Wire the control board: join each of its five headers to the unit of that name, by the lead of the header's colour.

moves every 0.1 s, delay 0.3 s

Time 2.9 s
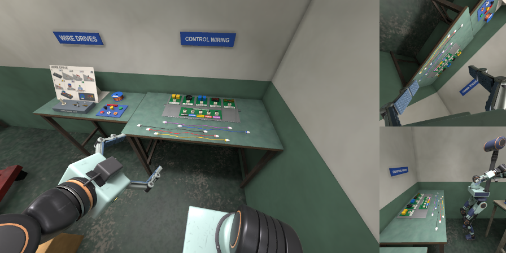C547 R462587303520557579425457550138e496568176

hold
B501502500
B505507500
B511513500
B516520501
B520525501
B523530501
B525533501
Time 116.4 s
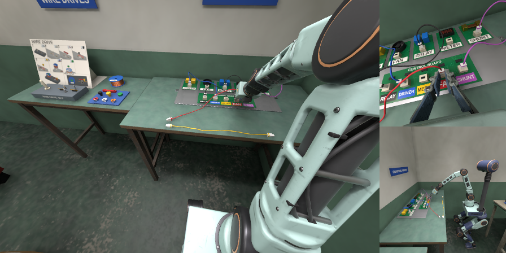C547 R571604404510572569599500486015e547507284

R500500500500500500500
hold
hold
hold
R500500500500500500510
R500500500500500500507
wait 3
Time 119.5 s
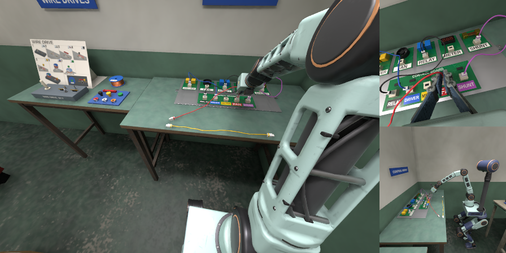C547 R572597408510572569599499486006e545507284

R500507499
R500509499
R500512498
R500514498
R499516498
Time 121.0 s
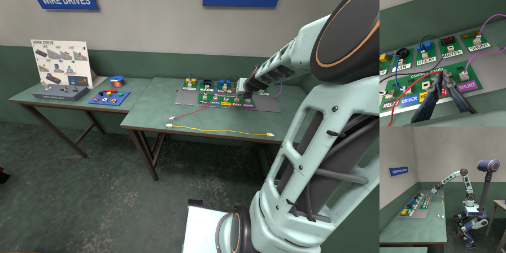C546 R572599409511568573599499485006e548507285

R501503501
hold
hold
R500500500500500500500
hold
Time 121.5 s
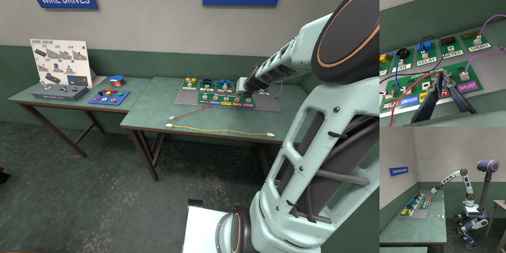C547 R572599409511568573599499486006e547507284

hold
hold
R500501501500500500522
hold
R500501500
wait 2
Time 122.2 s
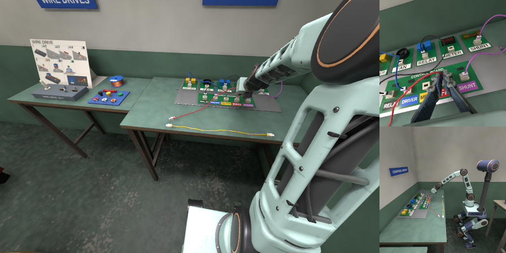C547 R572599409511568573599499486010e547507284

hold
hold
R499494495
R498486488
R493476479500500502500
R486471474500500506500
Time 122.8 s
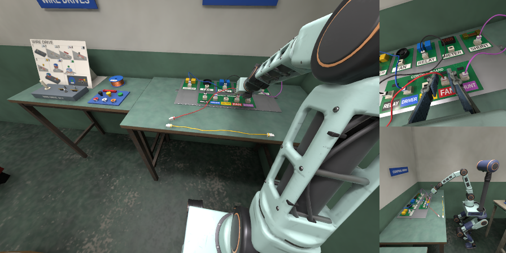C547 R572599408511568573599499486028e547507283

R475475473500501515500
R466483476500500524500
R463493484498500530500
R463498489495500533500
R464502493491499533500
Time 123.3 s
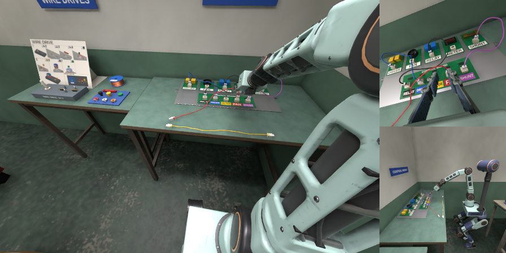C547 R563587396501569573598514485028e543502266

R466503493487499531500
R466505493483500529500
R466505493481500528500
R466505493478499525500
R466505493475499522500
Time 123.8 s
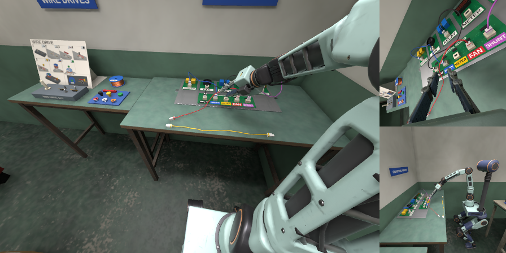C547 R544586391461568562574563477028e547503271

R466505493473500518500
R467504493471500515500
R467504493470500512500
R467504493468500509500
R467504493468500505500
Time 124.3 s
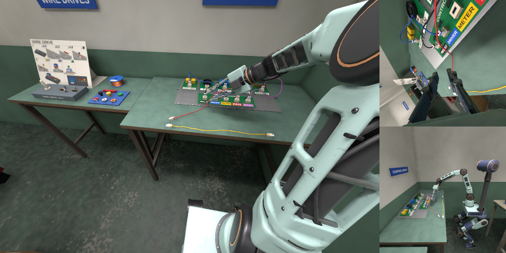C547 R525589387433568531546570445028e553509287

R467504494468500501500
R463506493468500498500
R460509492469500495500
R461517492477500494500
R466525491486500496500
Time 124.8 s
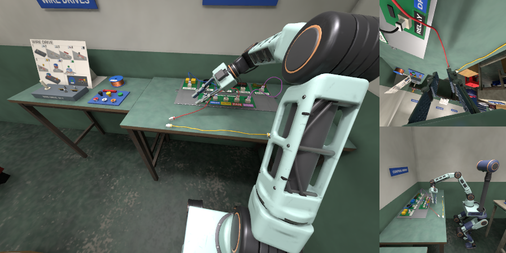C547 R507591383427567490540530414028e550521308

R476524492494500498500
R486518496
R494510498
hold
hold
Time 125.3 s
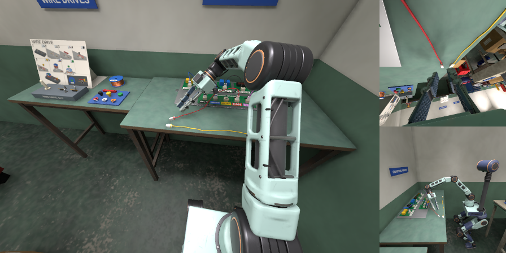C547 R490601378432566468542499409028e543528317

hold
R495502502496500498496
R488504503491500496500
R483506504486501494500
R483505505482501492500
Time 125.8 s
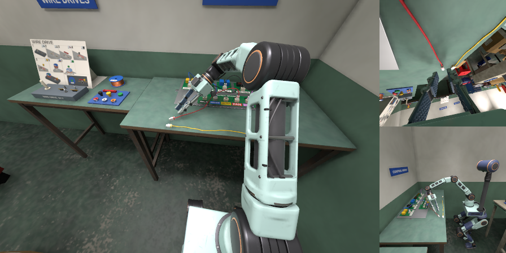C547 R488603379432566467541498409027e542529318

R484505505484500493500
R487506503488500495500
R492506501493501497500
R495508501
R498508500
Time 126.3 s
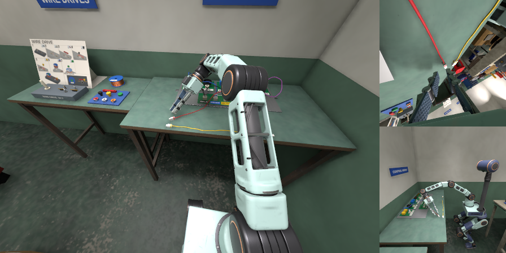C547 R480606381440563450539469414024e534545330

R499507499
R501502496504500502500
R503497493509500504500
R505496491511500505500
R505498491511500504500
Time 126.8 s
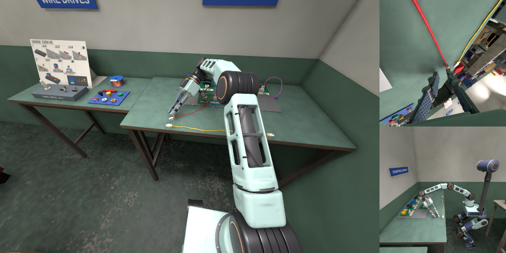C547 R479609380440563450539468413024e534546330

R505500491510500504500
R504502491510500504500
R504504492510500505500
R503504493510499504500
R502502496506499503500
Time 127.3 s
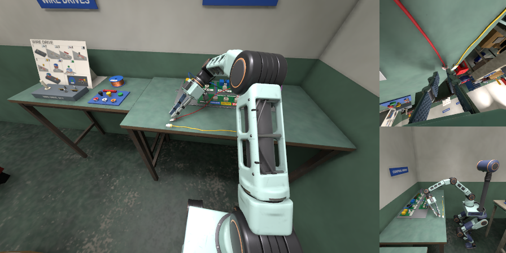C547 R481608375434566463540490409024e538531319

R500500499502500501500
hold
hold
R502499496500497500500
R503498492500495500500
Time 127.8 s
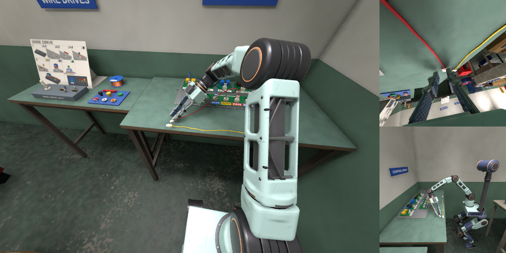C547 R482609373431566470540500409024e541527315

R502502494
R501507497500499500490
R500506500
hold
R499501501500500500497
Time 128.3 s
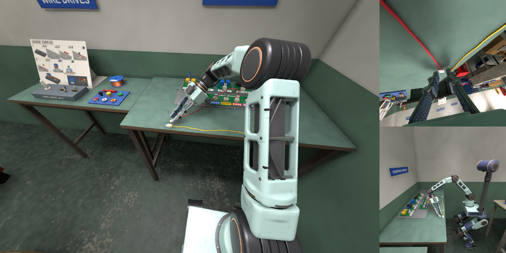C547 R483610371433566467545500410023e541527316

R500501501500500500492
R500501501500500500492
R500500500500500500492
hold
hold
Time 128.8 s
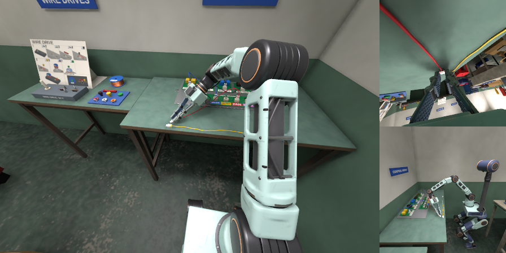C547 R483611371433566466545500411015e541527316

R503491502
R506480504
R510467507502500501500
R513457512505500502500
R516449518512500504500
R518445522518500505500
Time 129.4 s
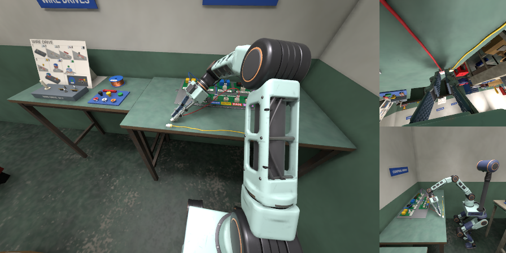C547 R484605372433566467545501411015e542525314

R519445525525501505500
R519446527530501504500
R518448527532500501500
R519448529533500497500
R521451532533500493500
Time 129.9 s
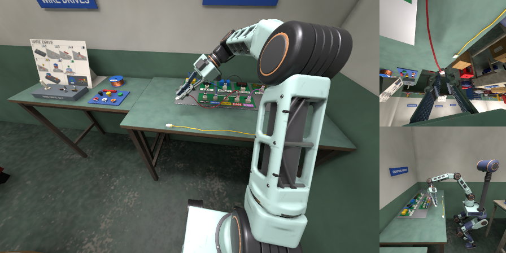C547 R493579382428568485544528414015e545519305

R523456536532500489500
R526465542530500486500
R527472547528501483500
R529482551527502480500
R529491552526502478500
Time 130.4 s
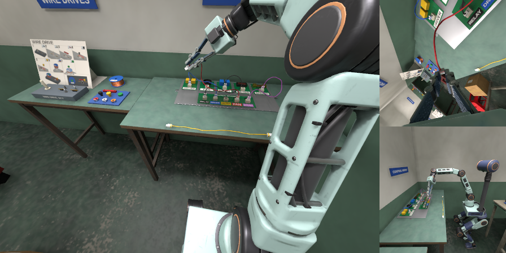C547 R505550401436570531551569449015e546510292

R529499553523501475500
R529506553520501473500
R525518548515501472500
R521531540510500472500
R514543527505499473500
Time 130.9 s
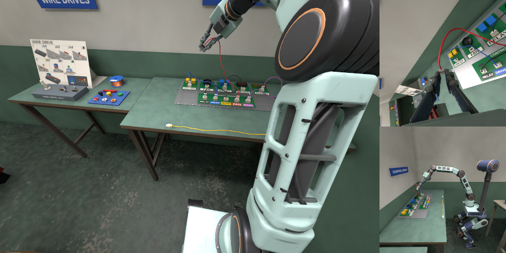C547 R521544429466568564579558480015e543514299

R508549513500499477500
R503553505497500481500
R501555502495500486500
R500555500494500491500
R500552500495500495500
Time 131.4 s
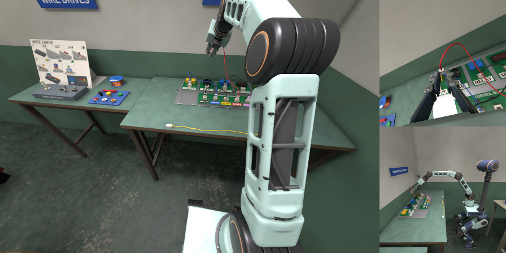C547 R530563444497569572597518487015e534519306

R500550500497500497500
R500546500
R500535500499501500500
R500523500
R499512500
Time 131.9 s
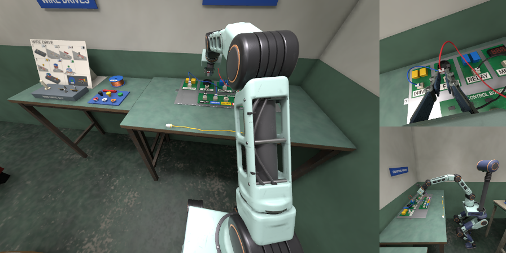C547 R530589445506574567599504486015e530523311

hold
hold
hold
R500500500
R500501500500499501500
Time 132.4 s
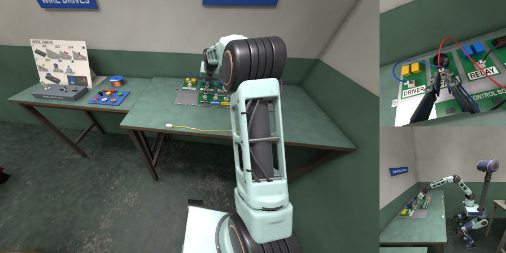C547 R530600445507575566599504485015e529525313

R500503500499498501500
R501503500
R500503500
R500503500
R500504500
R500504500
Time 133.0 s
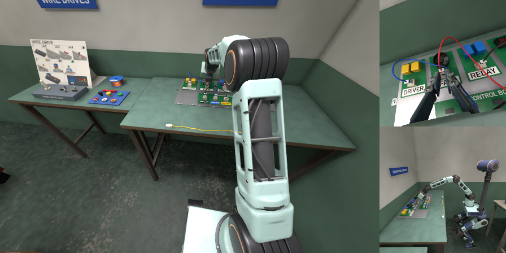C547 R530601445505576565599505487015e530526314

R500504499
R500505499
R500507499
R500509499498500500500
R500511499497500500500
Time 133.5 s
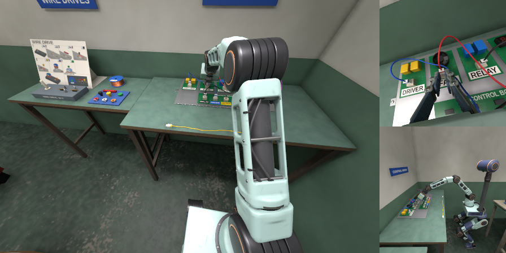C547 R530602445505575566599505487015e530526314

R500514499
R499515499496500500500
R499516500
R499518499496500500500
R500520499495500501500
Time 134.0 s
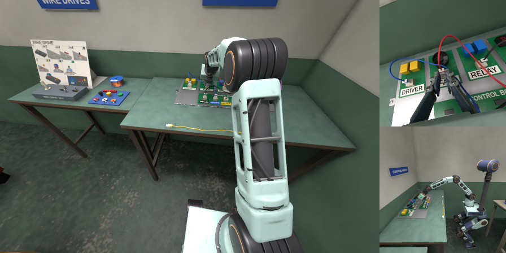C546 R530603445505575566599505487015e530526315

R500522499
R499524499495500500500
R500502502499500500500
hold
R500501502
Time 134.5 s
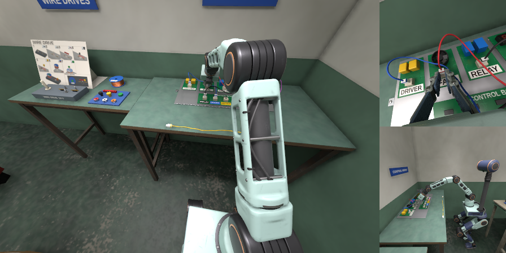C546 R530604445505575566599505487015e530527316

hold
hold
hold
R500501500500500500500
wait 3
R500500501500500500513
hold
R500500500
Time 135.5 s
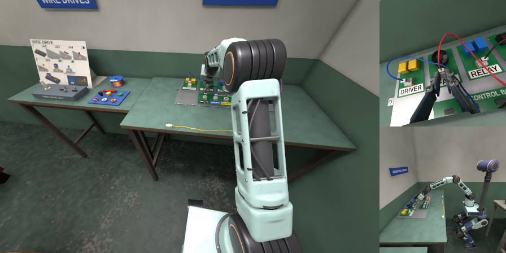C547 R530604445505576565599505487015e530526315

hold
R500500500
hold
hold
R500491499
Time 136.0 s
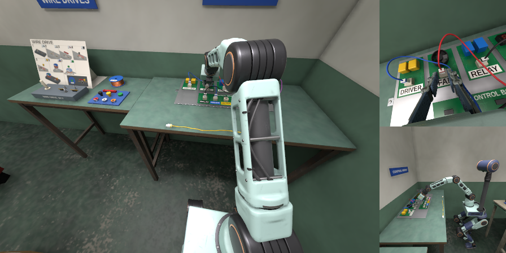C547 R530604445505576565599505487028e530526315

R500481498
R500467496
R500458494
R499449493501500500500
R499446492501499499500
R499444492502498496500
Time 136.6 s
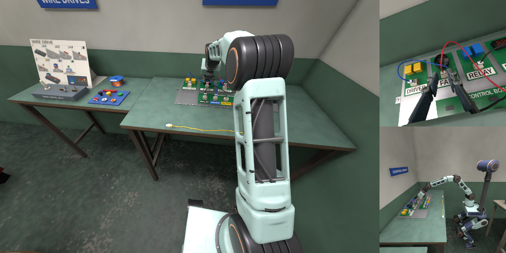C547 R530591443505576565599505487028e531523311

R500445492502497492500
R501446489501495486500
R505448484499493481500
R510456473496491476500
R517467462492490472500
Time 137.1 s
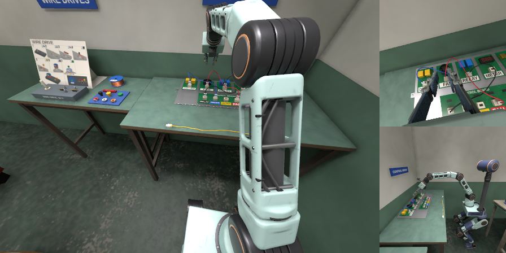C547 R530561438511573567599493492028e530517303

R522483454488491472500
R525496451485491473500
R527504450483491473500
R526508449481491475500
R526514450479491476500
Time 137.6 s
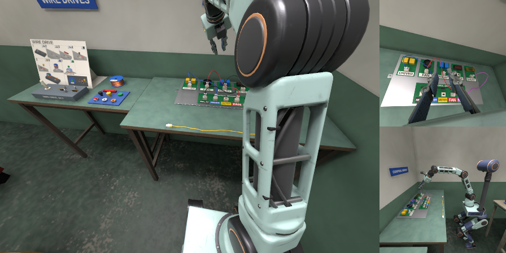C547 R539547417535573559584448515028e528510290

R526518451477491478500
R526523453475491480500
R525528455473491481500
R524533457472491483500
R522536460471491486500
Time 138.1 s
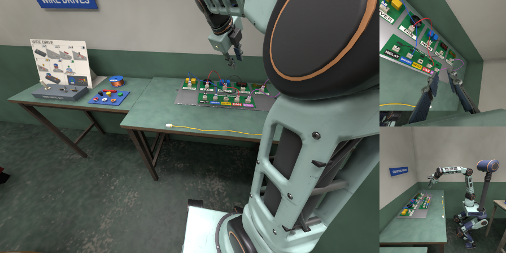C547 R554553391557572540551431551028e531504276

R522538461469492488500
R522538462469492491500
R522539461469493494500
R523540460471493496500
R523541462476494498500
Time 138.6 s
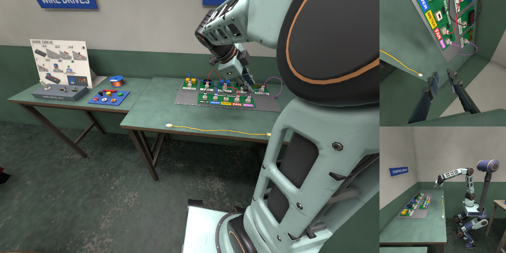C547 R566572369571569513523460589028e532504275

R524541463481496500500
R523541472488498501500
R520537483495499501500
R515529492498500500500
R510519497
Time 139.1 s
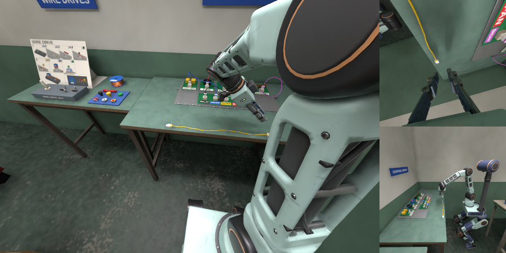C547 R579594349573568492513498599028e533505278

R504509499
hold
R499500500
hold
R501501500
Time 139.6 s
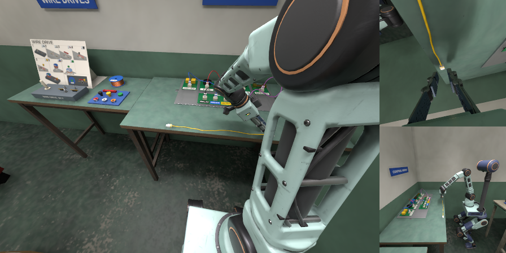C547 R584604347573567491513500599028e533506281

R506504499
R512508499500500501495
R516511498
R515512498
R511510499
R507508499
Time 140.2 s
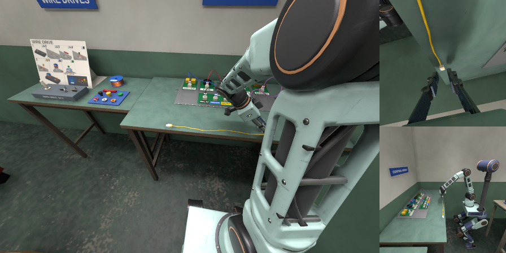C547 R587606347573568491513500599024e534506283

R504507499
R503506499
R502503500
hold
hold
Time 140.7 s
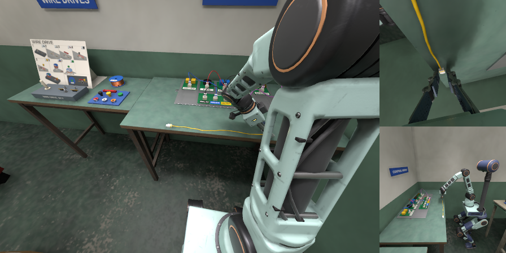C547 R592611346573568491513500599023e534507285

R500500500500500500477
hold
hold
hold
hold
hold
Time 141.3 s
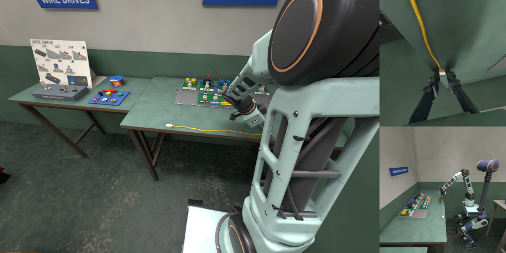C547 R592612346573568491513500599016e534507285

hold
hold
R497491501
R493481502502501500500
R488471507508502500500
R485465512515504499500
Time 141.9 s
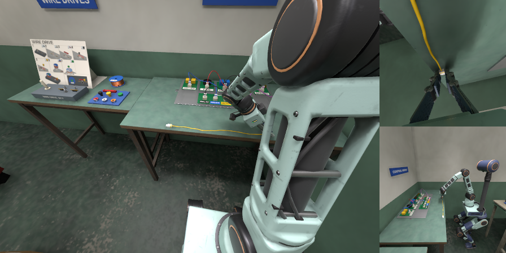C547 R592611346573568490513500599015e534507284

R485468517522506500500
R486475520528508502500
R487481521530509505500
R487483522531508507500
R487485523530508510500
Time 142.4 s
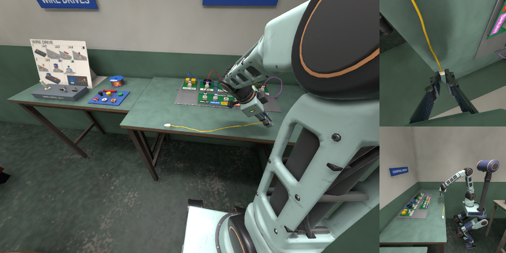C547 R585595352572569504520474594015e535503272

R487486523529509512500
R486487524527509515500
R486489524526509516500
R485490524525509519500
R484492525524509521500
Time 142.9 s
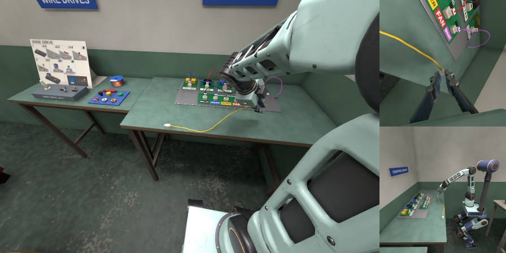C547 R578587364563571532542434562015e538501261

R484494525522510522500
R483496525520510524500
R483498525517510526500
R483500525515510527500
R482504525513510527500
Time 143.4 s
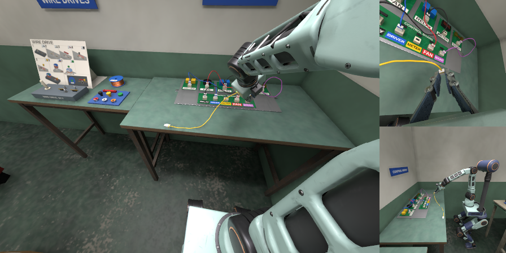C547 R569582378544572553575438521015e539501258

R482507527511510528500
R482513531508509527500
R483520534505508524500
R487528533503505515500
R493531527502502506500
